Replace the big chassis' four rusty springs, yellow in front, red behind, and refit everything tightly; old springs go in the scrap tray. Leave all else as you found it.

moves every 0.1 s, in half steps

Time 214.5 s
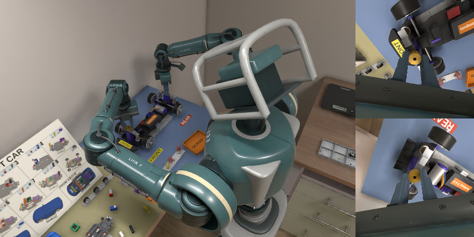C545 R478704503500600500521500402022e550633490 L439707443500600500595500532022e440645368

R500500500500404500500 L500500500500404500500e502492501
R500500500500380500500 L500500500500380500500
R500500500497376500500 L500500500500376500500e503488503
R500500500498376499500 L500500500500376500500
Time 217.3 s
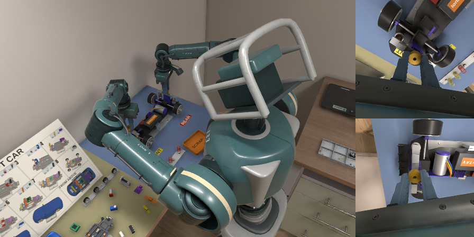C545 R478704503500600500471500404022e553645494 L439706443500600500599500483022e447629371

hold
R500494500500550500510e497488497 L500494500502550501510e497502500
R500494500500600500508 L500494500502600501508
R500494500500622500500 L500494500502622501500e490514496
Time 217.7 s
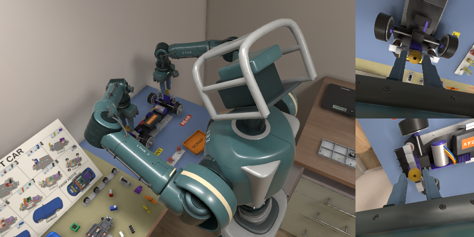C545 R478703503500600500432500426030e553644493 L439705443500600501581500441030e446630370

R500502500500624500500 L498502499499624502500
R500502500500624500500 L500502500499624502500
R500502500500624500500 L500502500500626500500e493516496
R500500500501624498500e497492497 L501502498500626500500
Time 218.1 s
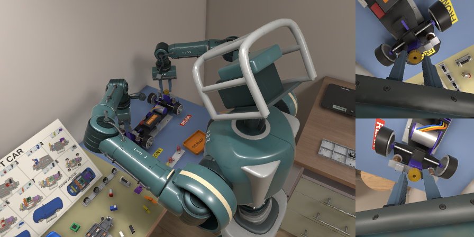C545 R478703503500600500400500507030e552643493 L439706443500600500504500400030e444633369

R500502500503624500500 L500500500499624502500
R500500500502624501500 L500500500499624502500
R502500501502624501500e501490498 L500502500500624500500e494514498
R502500501500624500500 L500502500500624500500
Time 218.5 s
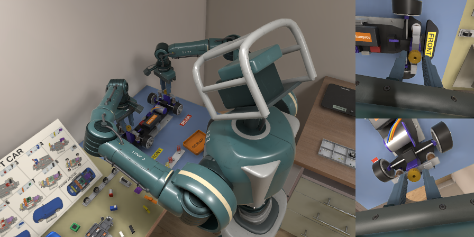C545 R478703503500600500434500575030e552641493 L439706443500600500433500426030e442637369

R501500498500624500500 L500500500500624500500
R500500500503624500500 L500500500500624500500e496512499
R500500500503624500500 L500500500500624500500
R498500499502624501500e497486497 L500500500499624502500e500508500
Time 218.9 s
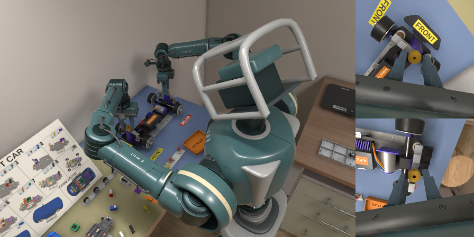C545 R478703503500600500528500596030e552640492 L439706443500600500402500518030e441639369

R500500500500624500500 L500500500500624503500
R500500500500624500500 L500500500502624501500e496510499
R500500500501624498500 L500502500500624500500
R500500500503624500500 L500500500500624500500e499506502
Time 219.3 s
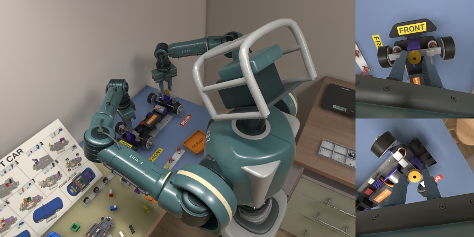C545 R478703503500600500592500538030e551638492 L439706443500600500452500588030e441642368

R500502500503624500500 L500500500500624500500
R500500500502624501500 L500500500499624502500
R500500500502624501500e497484495 L500502500500624503500e497508500
R500500500500624500500 L500500500502626501500
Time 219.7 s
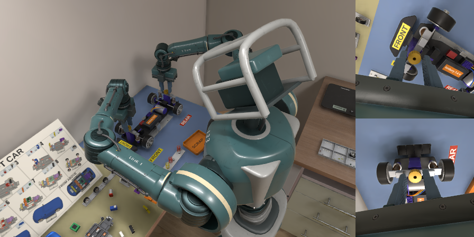C545 R478704503500600500587500451030e551635491 L439706443499600500539500592030e440644368

R500500500500624500500 L500500500500624500500e498506499
R500502500500624500500 L500502500500624500500
R500504500501618498470 L500504500500618500470e498506499
R500502500501576498500 L500502500500576500500
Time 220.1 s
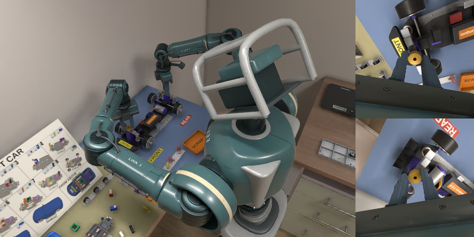C545 R478704503501600500530500404025e550633490 L439706443500600500592500540026e440645368

L500500500
R499498502502504501500
R499498502502492501500 L500500500500492500500
R499498502502450501500 L500500500500450500500
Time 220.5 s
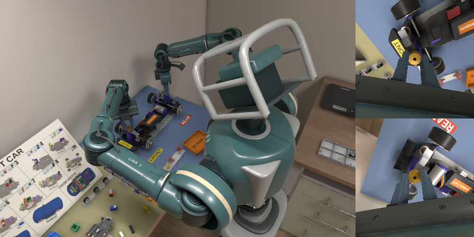C545 R478704503501600500522499403022e550633490 L439707443500600500594500533022e440645368

R499498502499404502500 L500498500500406500500e502492501
R499498502499380502500 L500498500500382500500
R500498500499376502500 L500498500500376500500e502492501
R500498500497376500500 L500498500500376500500
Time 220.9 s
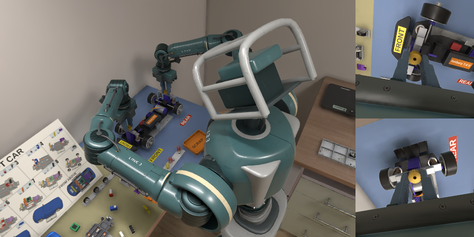C545 R478704503500600500588500452022e551635491 L439707443500600500538500592022e440644368

R500498500497376500500 L500498500500376500500e503490503
R500498500498376499500 L500498500501376498500
R500498500498376499500 L500498500501376498500e503484500
R500498500498376499500 L500498500501376498500
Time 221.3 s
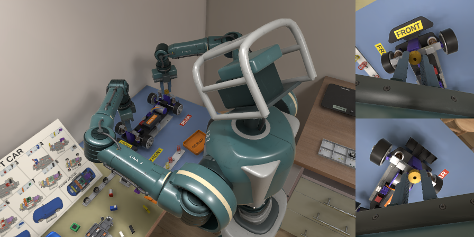C545 R478704503500600500592500538022e552638492 L439706443500600500453500588022e441642368

R500498500498376499500e500504500 L500498500500376500500
R500496500498374499500 L500498500500374500500
R500496500498376499500 L500498500501376498500e503486500
R500496500498376499500 L500496500501376498500
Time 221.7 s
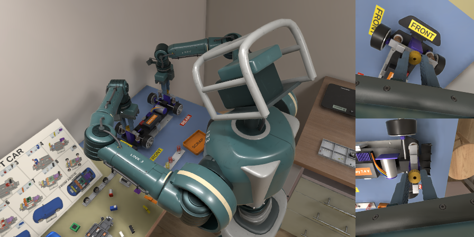C545 R478704503500600500528500596022e552639492 L439706443500600500402500518022e441640368

R500496500497376500500 L500496500500374500500
R500496500497376500500 L500496500500374500500e504486501
R502496501497376500500 L500496500501376498500
R502500501498376499500 L500498500501378498500e506482502
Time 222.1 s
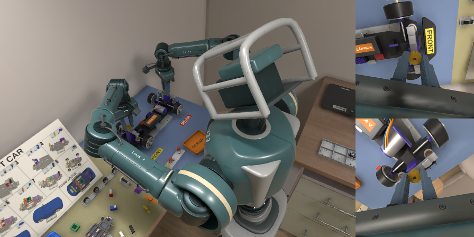C545 R478703503500600500442500582022e552641493 L439706443500600500425500434022e442637369

R500502500498374499500 L500502500500376500500
R500502500498376499500e500504500 L500500500500376500500
R500500500497376500500 L500500500501376498500
R500500500499376502500 L500500500501376498500e507484504
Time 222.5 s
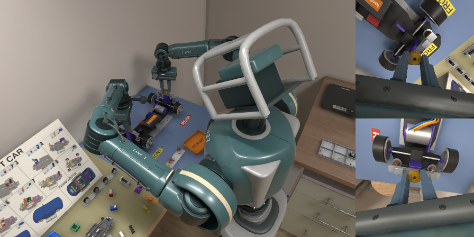C545 R478703503500600500400500506022e552643493 L439706443500600500505500400022e443634369

R500500500500376500500 L500500500498376499500
R500500500500376500500 L500500500500376500500
R500500500498374499500e500500500 L500498500500376500500e510480504
R500498500498374499500 L500500500501376498500
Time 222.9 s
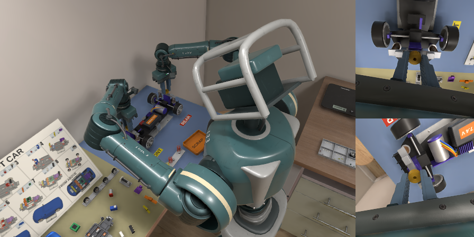C545 R478703503500600500434500425022e553644493 L439706443500600500581500441022e445631370

R500498500498384499500 L500498500500384500500
R500500500500426500500 L500500500500426500500
L500500500500470500500
Le503494503
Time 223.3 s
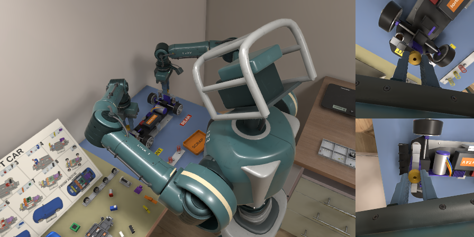C545 R478703503500600500472500404022e553645493 L439706443500600500598500482022e446629371

hold
hold
R500504500 L500502500
R500506500498500499510 L500504500500502500510
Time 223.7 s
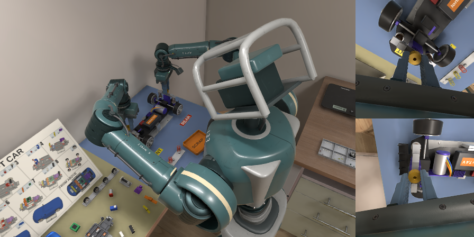C545 R478703503500600500472500404022e552644493 L439706443500600500598500482022e447628371

L500504500
L500502500500500500500
hold
R501500498502508501500 L500500500500506500500
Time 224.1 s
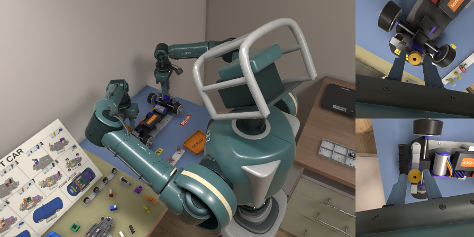C545 R478704503500600500471500404032e552645493 L439706443500600500598500481032e446629371

R500500500502546501500 L500500500500544500500
R500500500500590500500 L500500500500582500500
R500500500500614500500 L500500500500604500500e493514496
R500500500502618501500e498488499 L500500500500608500500
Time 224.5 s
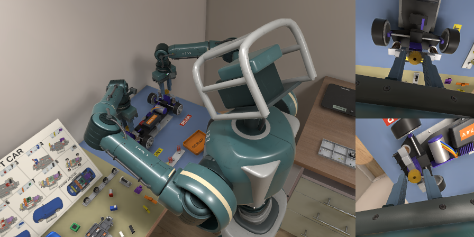C545 R478704503500600500427500432032e552645493 L439706443500600500578500437032e445631370

R500500500502620501500 L500500500500608500500
R500498500502618501500 L500500500500608500500
R500500500500618500500 L500500500500610500500e494512498
R500500500501618498500 L500500500500610500500
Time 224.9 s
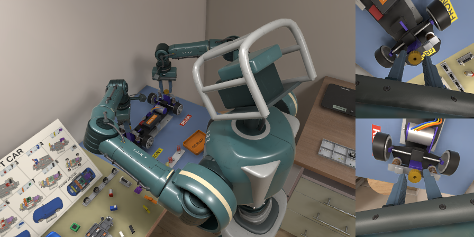C545 R478704503500600500402500521032e553643493 L439706443500600500501500400032e443634369

R500500500501620498500 L500500500500608503500
R500500500503620500500 L499500502502600501494e496510499
R499498502502620501500 L493502505500566500500
R500498500502618501500e500486497 L485504511
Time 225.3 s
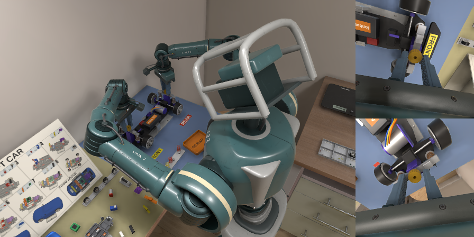C545 R478704503500600500452500588032e552642493 L438707443500600500446500416026e443636369

R500500500502618501500 L477508517
R500500500502618501500 L470510519
R500500500500618500500 L477514514
R501502498500612500495 L486516509
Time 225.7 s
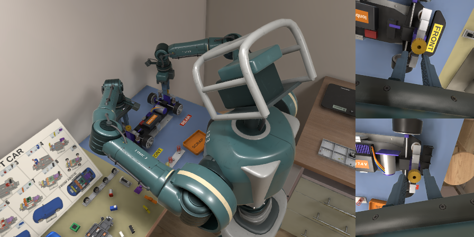C545 R478704503500600500534500594031e552640492 L434709447500600500446500416026e444640373

R507502495500572500500
R515504489500528500500 L497504500500500500474
R524506484
R531510482
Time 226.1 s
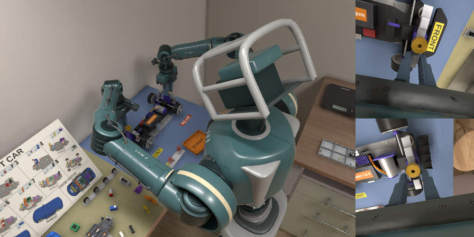C545 R482705501500600500554500584027e555639493 L433710447500600500446500416013e445641374

R523514486
R514514491
R505510497 L500494500
R501504498500500500473 L500490500
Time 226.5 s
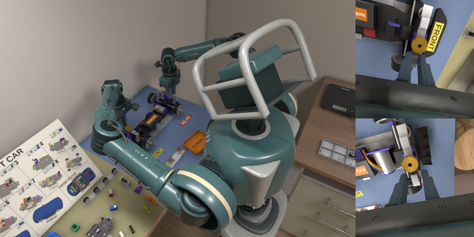C545 R485707499500600500554500584025e559640494 L433709447500600500446500416012e445641374

hold
R500500500 L500498500
hold
hold
R500496500
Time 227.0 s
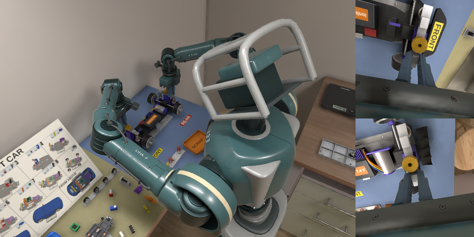C545 R485707499500600500554500584012e558640494 L433709447500600500446500416012e445641374

R500490500
hold
hold
hold
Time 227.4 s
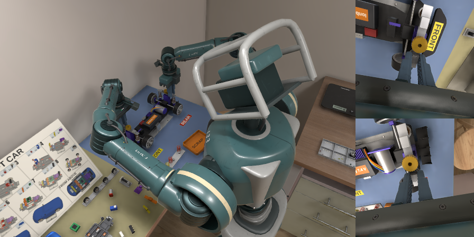C545 R485706499500600500554500584012e559640494 L433709447500600500446500416012e445641374

R503500505500478500500e500496500 L497500495500478500500
R504500511500454500500 L495500490500456500500
R504500514500444500500 L493498486500444500500
R504500514500444500500 L496500486500444500500
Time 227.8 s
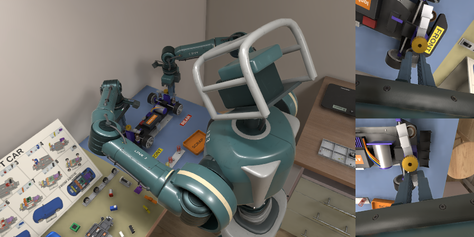C545 R485706501500600500530500595012e559640494 L432709445500600500469500405012e444640372

R504500514500446500500 L497500485500444500500e495484488
R503500515500444500500 L499500486500444500500
R501500514500444500500 L499498486500444500500
R498500514500444500500 L502500486500444500500
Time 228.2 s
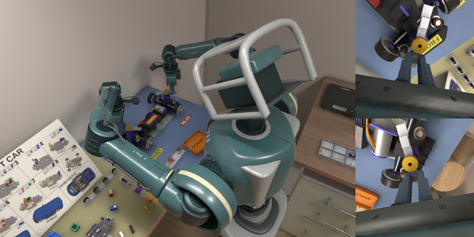C545 R486706504500600500490500600012e559641495 L432709442500600500509500400012e443637369

R497500516500444500500 L505500485500444500500
R495500515500444500500 L505500485498444499500e499484492
R494500513500444500500 L506500487500444497500
R494502510500448500500 L508500488500448500500
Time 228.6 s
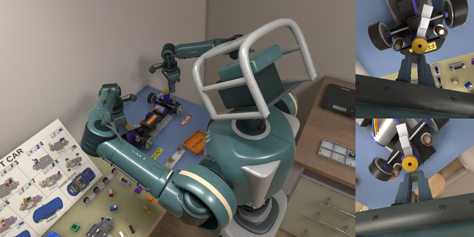C545 R485706507500600501452499588012e558642495 L433709439500600500548500412012e442634367

R495506506498466499500 L504504493500466500500
R499508502498486499513 L503510497500488500513
R500508500500498500500
L500504500
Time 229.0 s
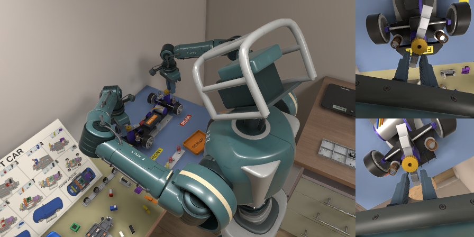C545 R484707508500600500439500579025e557644495 L433710438500600500561500420024e441634366

hold
R500496500500502500500 L500498500
R500486500500510500500e500484497 L500490500
R500468500500520500500e500480497 L500478500500502500500
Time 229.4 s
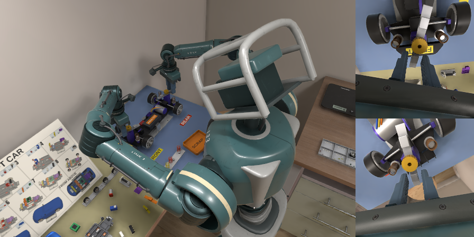C545 R484707508500600500441500581025e557642494 L433709438500600500560500420025e442634366

R497444500500530500500e498476496 L500460500500512500500
R489432501500538500500e491472492 L499446504500526500500
R456454504500540500500 L493458526500538500500
R427488505500540500500 L486486546500548500500
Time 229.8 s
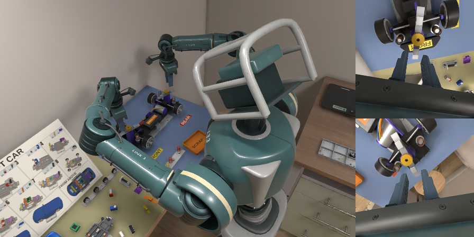C545 R481695508500600500463500593025e554638493 L433700440500600500547500411025e443631367

R427530505500538500500 L485522551500552500500
R449552504502538501500 L489542540500552500500
R477552502502534501500 L496540523502544501500e512530526
R493540502502526501500 L498528509502534501500
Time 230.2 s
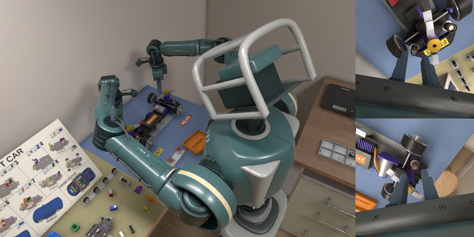C545 R470703509500600500489500599025e542642489 L431706448501600500513500401025e447640376

R500522500500514500500 L499514502502520501500
L500506500500508500500
hold
hold
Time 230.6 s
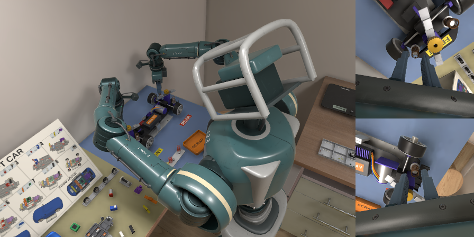C545 R469706509500600500496500600025e541644489 L430708448500600500503500400025e447641376

R499508502 L500510500
R499520502 L500518497
R500526500 L500524497
R500524500 L498524499
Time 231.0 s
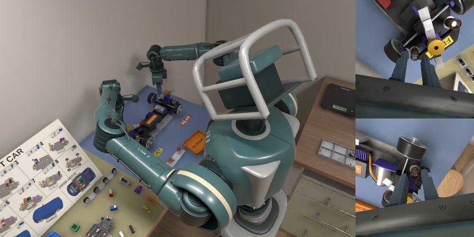C545 R469708509500600500496500600025e541645489 L430711448500600500504500400025e446642376

R500514500
hold
L500500500
R501500498500500500475 L500500500500500500475
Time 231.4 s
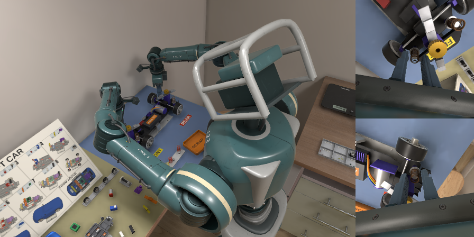C545 R469711509500600500496500600025e541646489 L430713448500600500504500400025e446643376

hold
hold
hold
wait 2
L500494500
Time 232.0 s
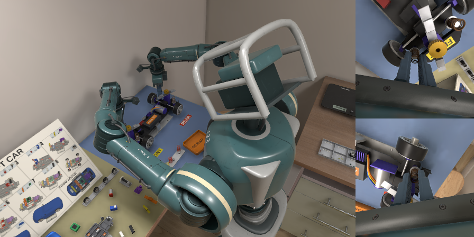C545 R469711509500600500496500600014e541646489 L430713448500600500504500400015e446643376

L500482500
L500460500
L501438498500504500500
L514432499500508500500e505458491
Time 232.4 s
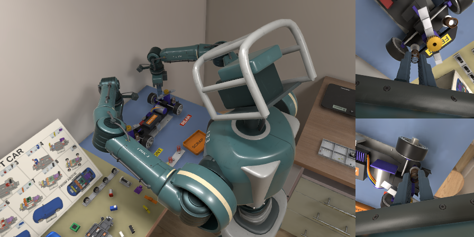C545 R469711509500600500496500600014e541646489 L430706448500600500503500400015e446640375

L537440497500512500500e505454491
L564464497500512500500
L587494494500512500500
L599518493498512499500
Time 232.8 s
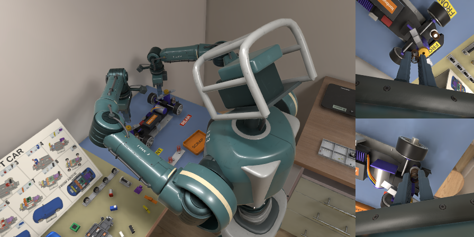C545 R469711509500600500496500600014e541646489 L442698448500600500494500400015e447632373

L603528494498512499500
L602532496500512500500e512492510
L600536494500512500500e518492519
L600536494500512500500
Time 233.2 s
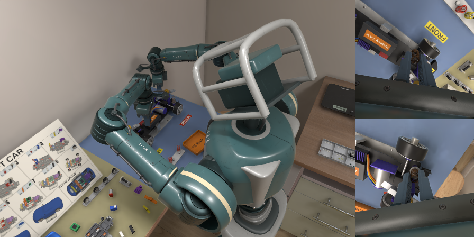C545 R469711509500600500496500600014e541646489 L464704447500600500485500401015e449630375

L599536496500512500500
L599536496500512500500
L597536495498512499500
L600536494498512499500e537506537
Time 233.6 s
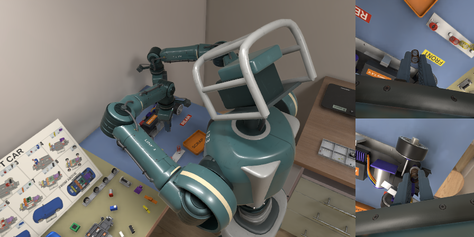C545 R469711509500600500496500600014e541646489 L482711446499600500478500403015e454632382

L599536496500512500500e542504540
L593540496500514500500
L585544494500514500500
L561542497501510498500
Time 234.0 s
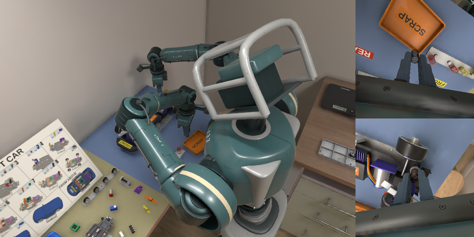C545 R469711509500600500496500600014e541646489 L505720445500600500467500406015e463634390

L530536499501508498500
L510524501500506500500
L500512500500504500500
hold
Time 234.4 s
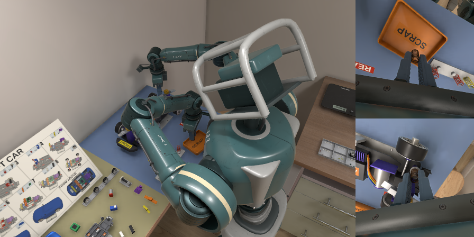C545 R469711509500600500496500600014e541646489 L509725445500600500463500407015e465638392

hold
hold
L494506498
L490512496
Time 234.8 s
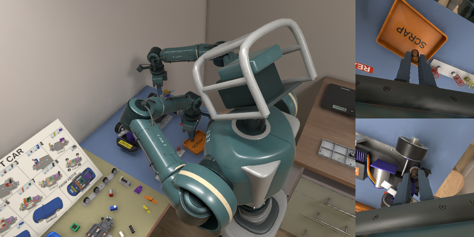C545 R469711509500600500496500600014e541646489 L508726444500600500463500407015e465638392

L491522498
L497528500e493530502
L499528502e492534501
L500522500500500500510
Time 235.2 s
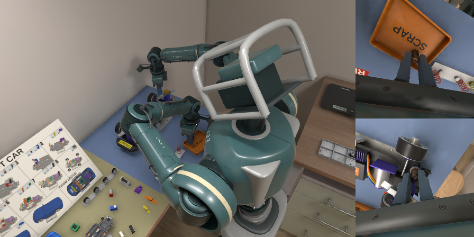C545 R469711509500600500496500600014e541646489 L507731444500600500463500407015e464643392

L500512500
L500506500
hold
R500496500
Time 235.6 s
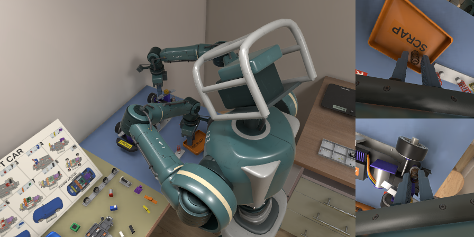C545 R469711509500600500496500600014e541646489 L507733444500600500463500407025e464644392

R499486502500504500500
R499470502500506500500
R500446500500510500500
R504428495500512500500 L500498500
